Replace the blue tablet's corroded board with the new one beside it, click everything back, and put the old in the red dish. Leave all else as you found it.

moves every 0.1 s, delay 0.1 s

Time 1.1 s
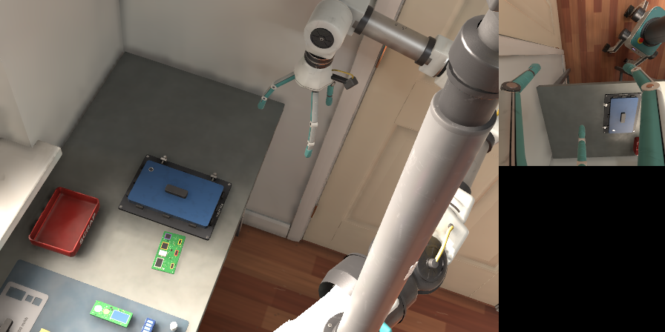C556 R556761455500600500422500438175t500404700i583548700m417548700e639702428

R500499498
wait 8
R499498498
R493498496500499500500t500506500i495497500m505497500
R485498493500497500500t500512500i490494500m510494500
R469499487500493500500t500512500i490494500m510494500
R455499482500490500500t500511500i491495500m509495500
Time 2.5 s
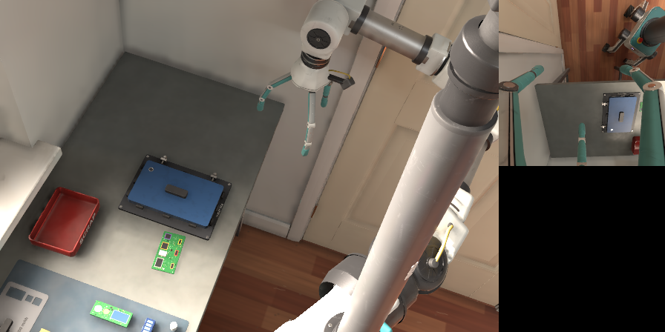C556 R553761454500600500423500436161t500413700i575543700m425543700e638701429

R443502477500487500500t500511500i490495500m510495500
R436506474501486500500t500511500i490495500m510495500e450484518
R434517473501485501500t500511500i491495500m509495500e446488517
R433528473500485501500t500511500i491494500m509494500e442493516
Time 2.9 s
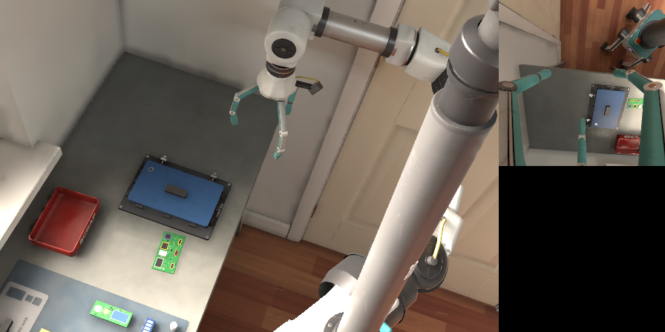C556 R533762447501600500434501425133t500427700i563537700m437537700e623696434

R433540473500485501500t500511500i491494500m509494500
R433548473500485501500t500511500i490494500m509494500
R433552473500485501500t500511500i490495500m510495500
R434552473500485501500t500511500i490494500m510495500
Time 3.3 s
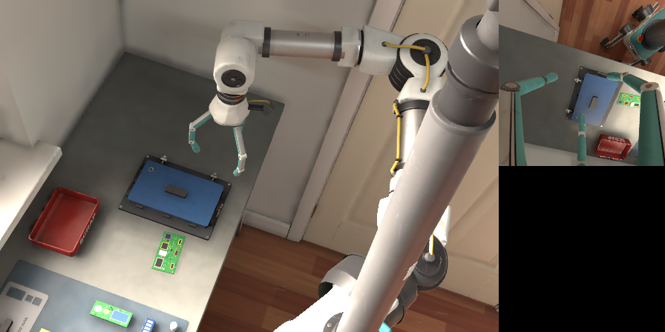C556 R510777438501600500448501414106t500441700i552530700m448530700e601694440

R437550474500486501500t500511500i490494500m510494500
R443546476500487501500t500512497i490494500m510494500e439520499
R456535481500490502500t500512487i490494491m510494492
R470524487501493502500t500512478i489494481m510494482
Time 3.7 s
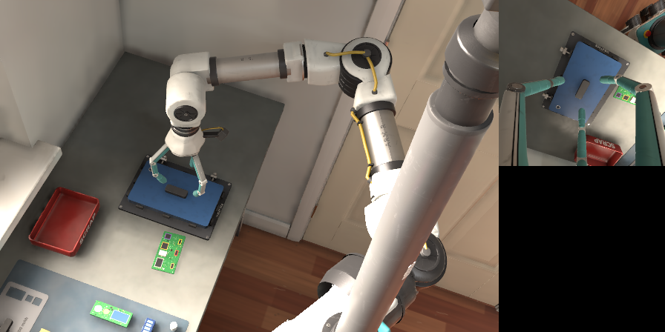C556 R488794429501600500464500407077t500457698i539523700m460523700e576701442

R485512493t500511472i490494471m510494472
Rt500506493i493496493m508496492
Rt500515494i481489493m520489492
Rt500501495i499499492m501499491
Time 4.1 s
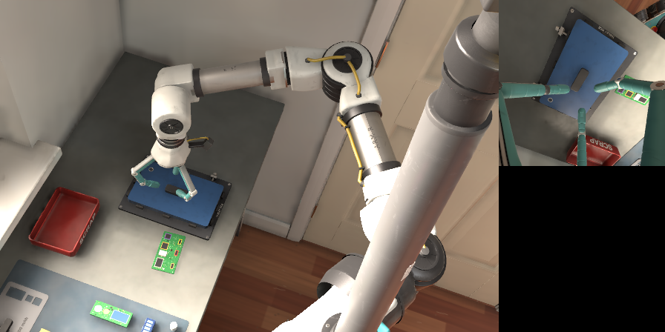C556 R483799427500600500468500405042t500472676i524514680m476514680e568704441

Rt500507494i491495492m509495493
Rt500516485i483490480m517490481
Rt500505499i498499498m502499498
R500498498t500493501i509506500m491505499
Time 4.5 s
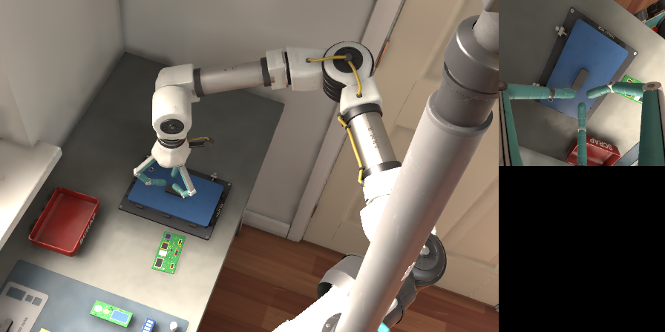C556 R483799427500600500468500405008t500486663i508504663m492505664e569704441

R500497497t500483505i519511506m481511505
Rt500490501
hold
hold
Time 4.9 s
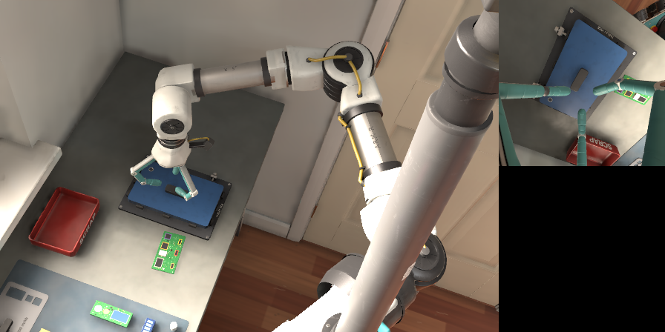C556 R483799427500600500468500405044t500471667i525514667m475514667e569704441

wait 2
R499498499e500503501
Re501505502
R500497499e501508503
Re502510505
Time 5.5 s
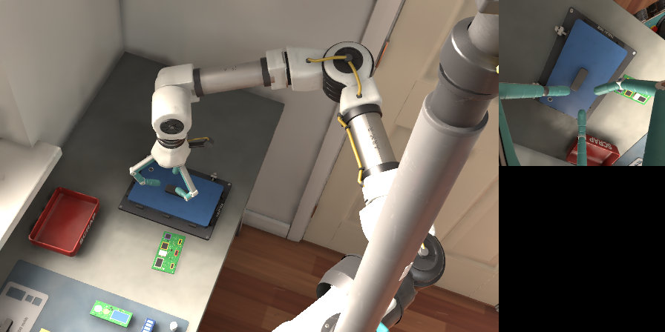C556 R483799427500600500468500405045t500471667i525515667m475515667e569705441

Re502512506
R500499498e502515507
Re502515507
R500498499e501514506
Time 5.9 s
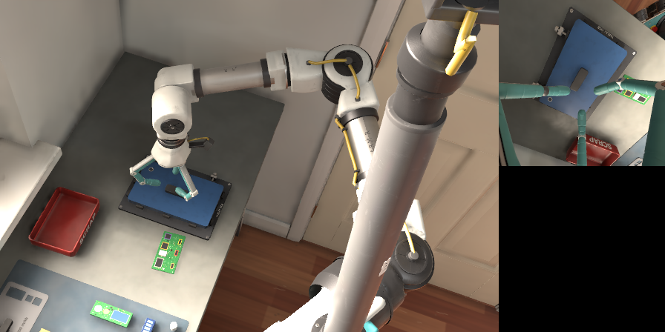C556 R483799427500600500468500405045t500471667i525515667m475515667e569709443

Re501512505
R500500498e500511504
Re500508503
hold
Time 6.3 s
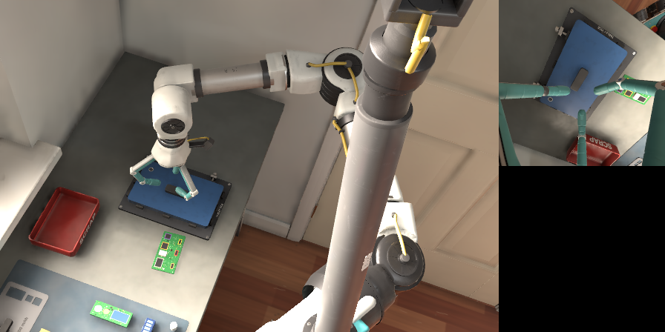C556 R483799427499600500468500405045t500471667i525515667m475515667e569712445

hold
R500499499
hold
hold
R501503499
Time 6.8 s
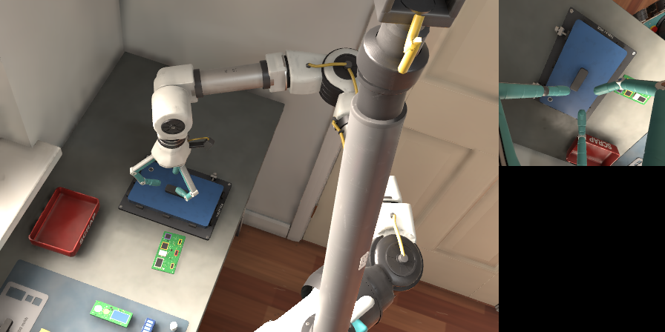C556 R483798427499600500468500405045t500471667i525515667m475515667e569712445

R503507500
R506514501500500499500
R508518502
R507517502
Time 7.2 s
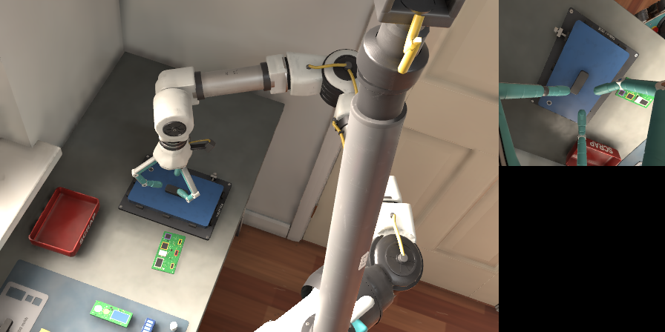C556 R484802427500600500468500405045t500471667i525515667m475515667e570714445

R506513501
hold
hold
R500500499
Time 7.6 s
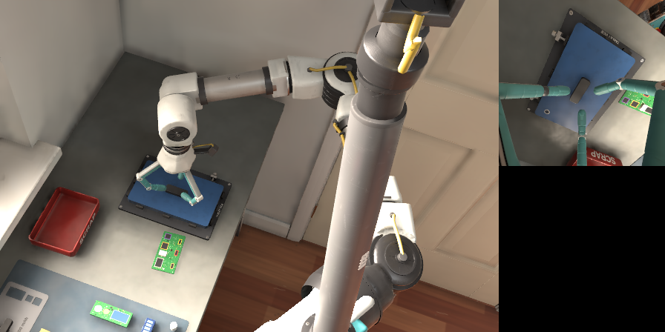C556 R486806428500600500468500405045t500471667i525515667m475515667e571716446

hold
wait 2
R500503499499500500500
R500508499
R500513499
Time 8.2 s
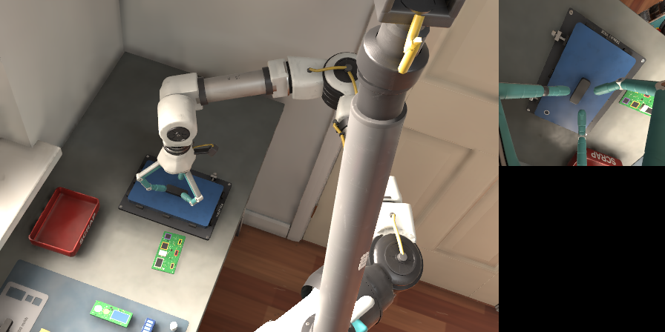C556 R486808428500600499468500405045t500471667i525515667m475515667e571717446

R500513499
R500511498
R500509498
R500506498
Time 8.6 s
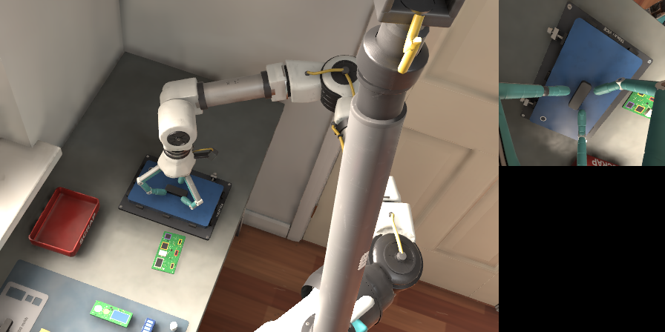C556 R486812428500600499468499405045t500471667i525515667m475515667e571719446

R500504499
hold
hold
R499499499t500504500i496498500m504498500
R499498499
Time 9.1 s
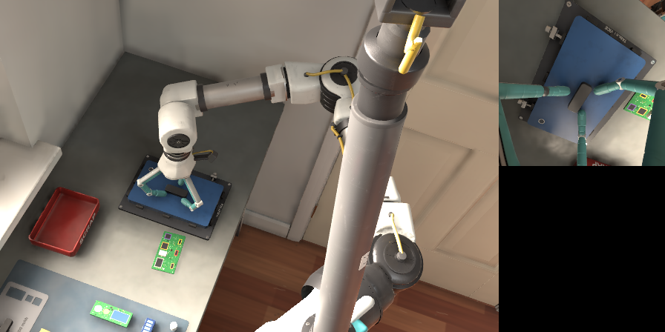C556 R486813428500600499468500405045t500471667i525515667m475515667e571720446

Rt500504500i496498500m504498500
R500498498t500504500i496498500m504498500
Rt500504500i496498500m504497500
Rt500504500i496497500m504497500
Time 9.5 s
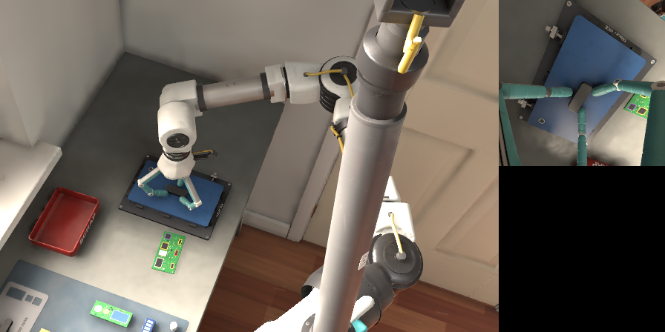C556 R486813428500600499468499405033t500477667i520512667m480512667e571720446

Rt500504500i496497500m504497500
Rt500504500i496497500m504498500
Rt500499500i501500500m504497500
Rm504497500
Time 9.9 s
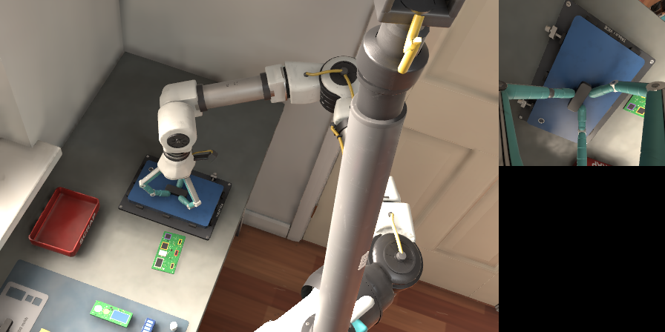C556 R486813428500600499468499405026t500480667i517510668m483510668e571720446

Rm504497500
Rm505496499
hold
Rm505496499
hold
Rm505495499
Rm505495499
hold
Rm505494498
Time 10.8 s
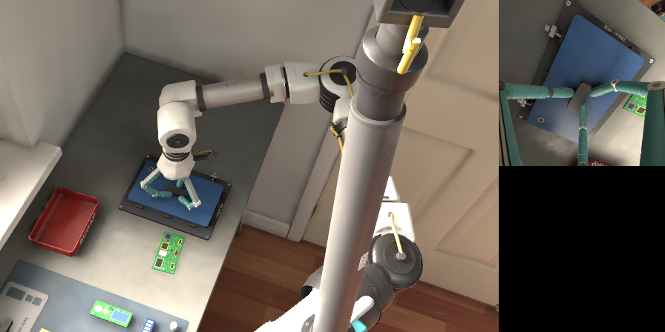C556 R486813428500600499468499405024t500478667i518510668m490509670e571720446

Rm505494498
hold
Rm505494498
Rm506494498
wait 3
R502499500m506493497
hold
R502498500
hold
R501498501m506493497
R501498501t500504498i495497497m507493494
Rt500513493i485491492m516487487
R501497500t500520487i477487485m524482478
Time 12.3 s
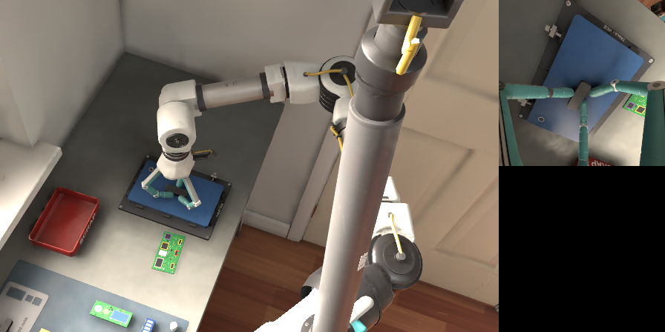C556 R486812428500600499468499405022t500478667i517510667m493509671e571720446

Rt500521487i479487486m524480478
Rt500520489i482486487m521480480
hold
R501496500
Rt500520489
hold
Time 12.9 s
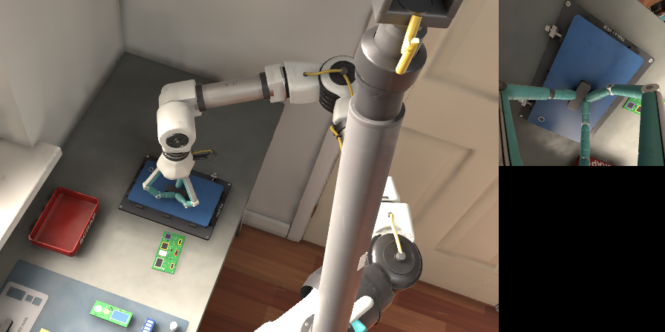C556 R486812428501600499468500405012t500483664i509509665m499509667e571720446

R501496500
hold
R501495500
hold
hold
R501494500
hold
Rt500521488i481486486m521479479
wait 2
Rt500525484i477483481m526477474
Rt500526483i475482479m527476472
R501494500t500527482
hold
R501493500
hold
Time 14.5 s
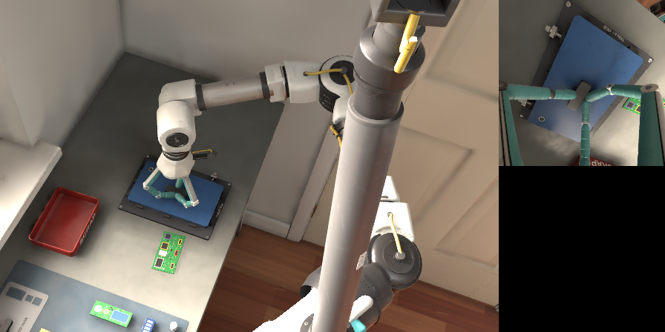C556 R486812428501600499468499405012t500483665i509509665m500509668e571719446

R501492500
hold
Rm525476474
Rm524476475
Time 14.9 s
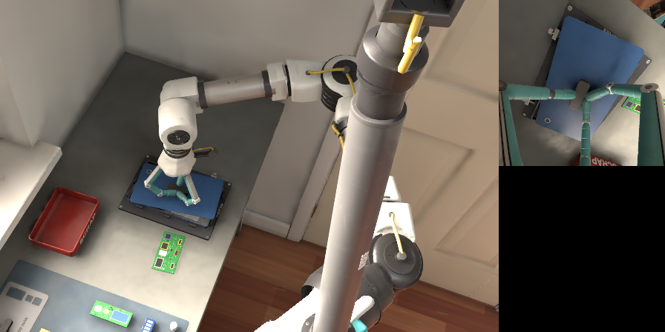C556 R486810428500600499468499405013t500482665i510508665m502508666e571719446

hold
hold
R500494499t500526483i476484480m522477477
R501490500t500522487i480486485m518480483
R504485507t500518490i484489489m514482487
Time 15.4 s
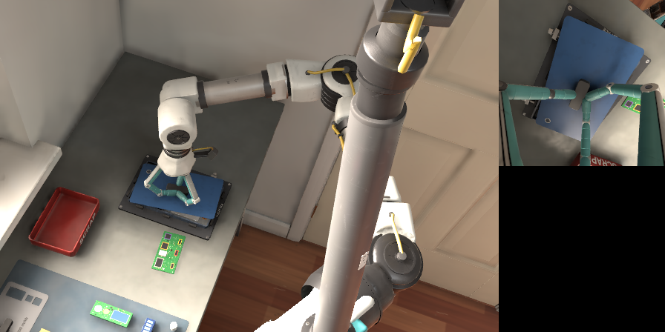C556 R486810428500600499468499405013t500482665i510508665m502508666e571719446

R508485516t500516492i487490491m512483489
R514488530500502500500t500515492i488491492m510485490
R520493541500503500500t500514493i490492493m508486492e525499502
R524496549500503500500t500514493i491493494m507487493e529501502
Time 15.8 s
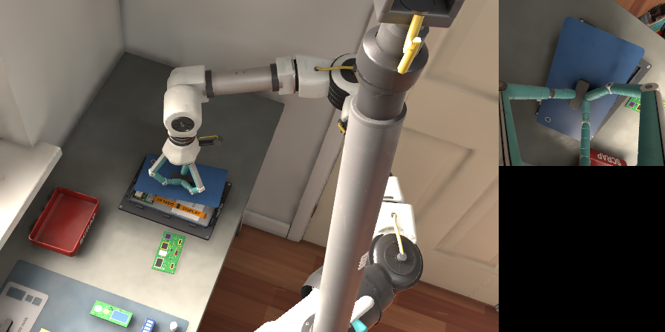C556 R489805435500600499467499406012t500481666i510507666m502507666e575717447

R526498553501503500500t500513493i491494494
R527498555501503500500i492494494m506488494
R527499555501504500500i492494495
R526499555500504500500t500513493m505488495
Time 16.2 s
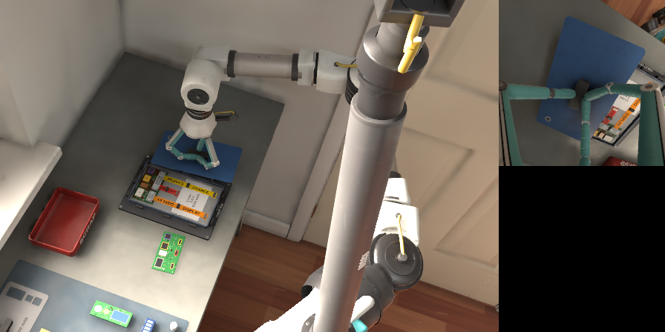C556 R498805454500600499463499407012t500481666i510507666m502507666e585718447

R526499554501504500500i493495495
R526503554501503499500
R526507554501503499500m504488495
R525516552501503500500
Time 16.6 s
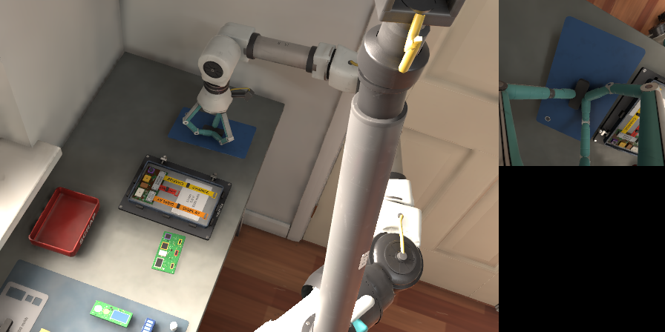C556 R507806474500600499459499409012t500481666i510507666m502507667e592721447

R523523547501503500500
R518522536501502500500
R513516524501502500500
R506510512m504488496
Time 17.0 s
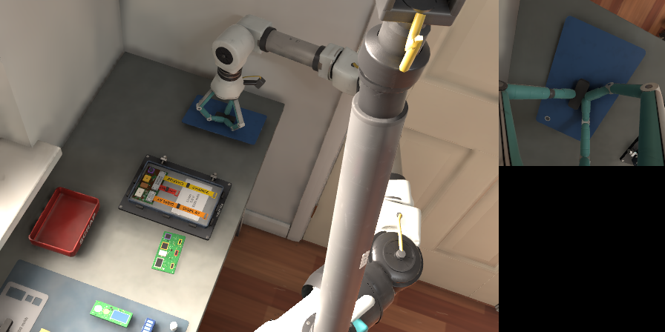C556 R515814490500600499456499410012t500481666i510507666m502507667e593726448

R503507504
R500505500
hold
hold
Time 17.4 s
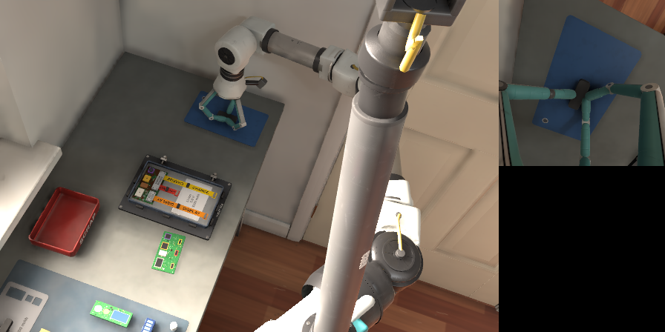C556 R516817492500600500456500410013t500482665i510508667m501508668e593728448

hold
R500500499t500509496i495495496m505492496
Rt500503499i498498499m501497499
Rt500499500i501500500m499500500
Rt500498500i501501500m499501500
Rt500497500i502501500m498501500
Rt500497501i502502500m498501500
Rt500493501i506503500m493502500
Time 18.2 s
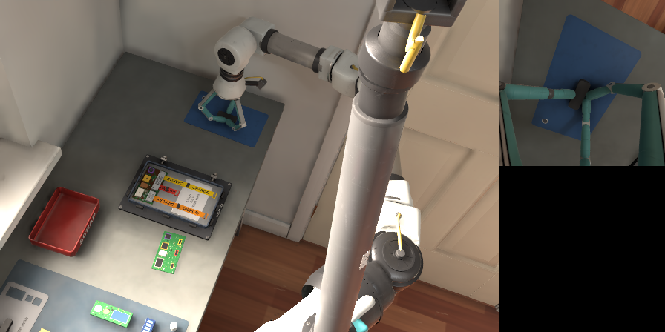C556 R516817492500600500456500410017t500480665i512509667m499509668e593728448

Rt500488503i508504500m483504499
R500498498t500489504m478505499
Rt500496501i504501500m486503499
R500497498t500503500m494500500
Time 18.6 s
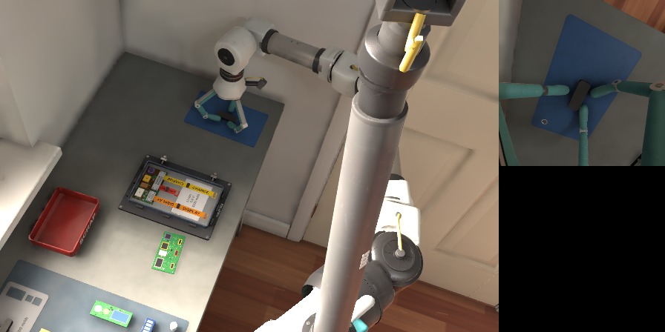C556 R516817492500600499456500410041t500468669i520513667m479514667e593728448

R500493499t500505499e498497500
R499488498t500505500e497494500
R495479493t500504500
R489474485500499500500
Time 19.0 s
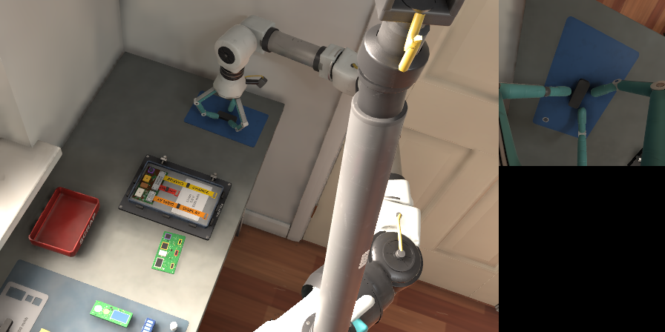C556 R516815492500600499455500410037t500474668i521512667m478513667e593727448

R479477472500498500500
R469485460500497500500
R463493451500496500500
R460496448500496500500
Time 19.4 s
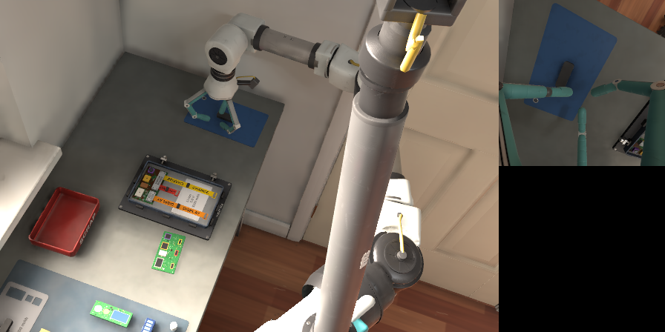C556 R508808482500600500458500409036t500476668i521512667m478513667e591723448

R459498447500496500500
R458498446500496500500e469495499
R458499445500496500500
R458498446500495500500
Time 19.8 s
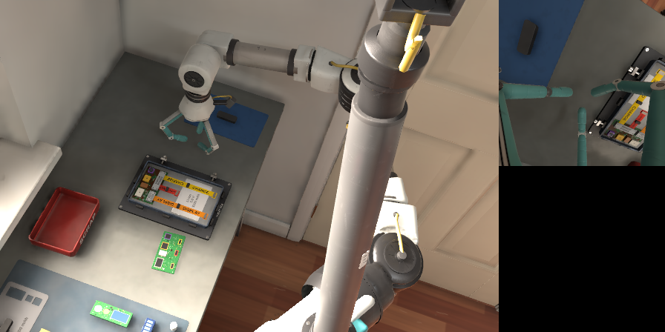C556 R494808464500600500462500407036t500476668i521512667m478513667e582721448

R460499448500496500500
R462500452500496500500
R470499461
R479499472500498501500
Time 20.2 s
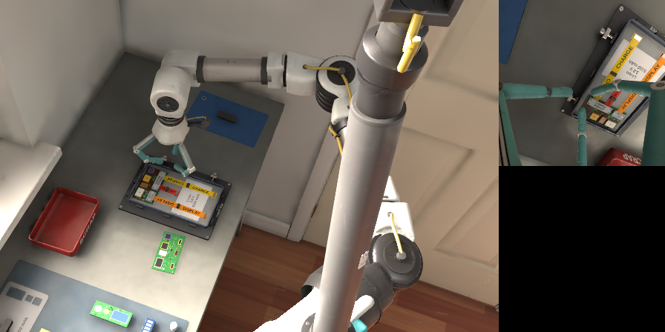C556 R479808445501600501467501406036t500476668i521512667m478513667e566719446

R490498485
hold
hold
R500499499
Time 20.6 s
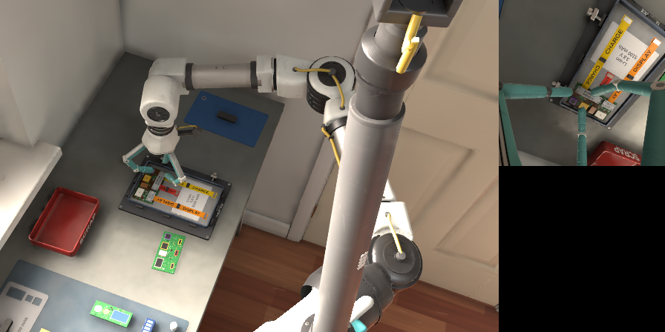C556 R476808442500600500468500405036t500476668i521512667m478513667e564719445

hold
Rt500503500i498499501m502498500
R500500499t500505500i496498501m504497500
R500501499t500505500i496497500
R500505499t500504500i496497500m504498500
R500508499t500503498i496498498m504498498
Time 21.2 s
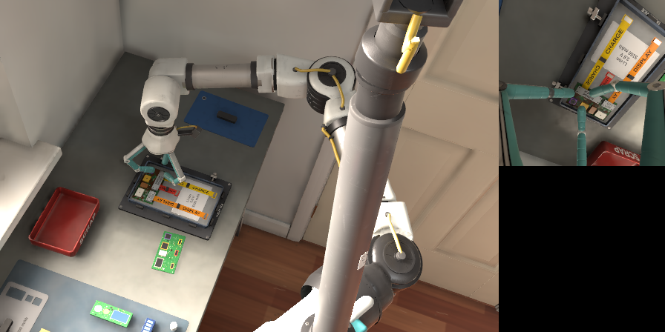C556 R476808442500600500468500405027t500480668i517510668m482510667e564720445

R500511498t500501500i499499500m502499500
R500511498
R500510498
R500507499
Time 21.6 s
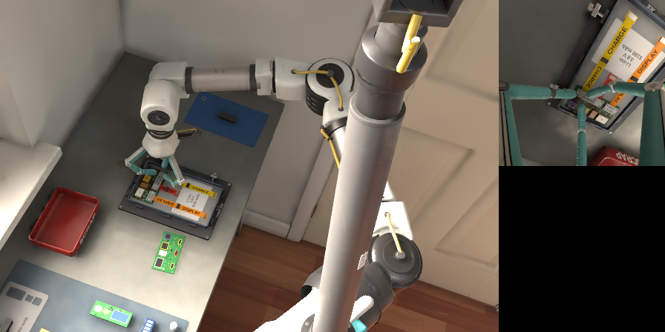C556 R476812442500600500468500405022t500482667i515508667m485509667e564721445

R500504499
R500502499
hold
hold
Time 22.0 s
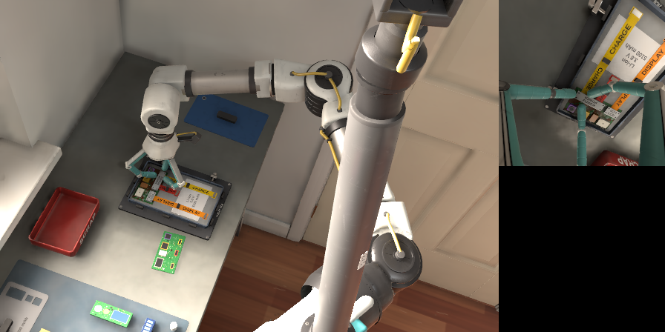C556 R476814442500600500468500405022t500482668i515508667m484509667e564723445

hold
Rt500503500i498499500m502499500
Rt500505500i496498500m504498500
Rt500505500i496498500
Rt500499500i496498500m504498500
